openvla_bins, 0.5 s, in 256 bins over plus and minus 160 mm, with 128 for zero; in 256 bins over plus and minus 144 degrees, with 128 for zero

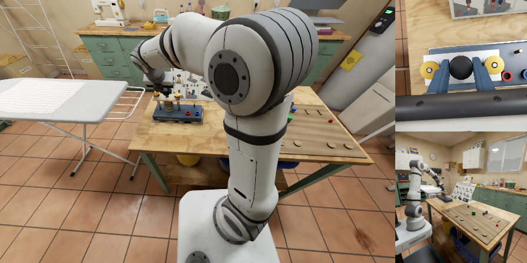R -152 -195 630, 4 16 99, 100 5 -5, 33. Base. Camera 527, 0 -63 -77

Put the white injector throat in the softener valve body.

127 129 114 128 128 128 111 128 128 128
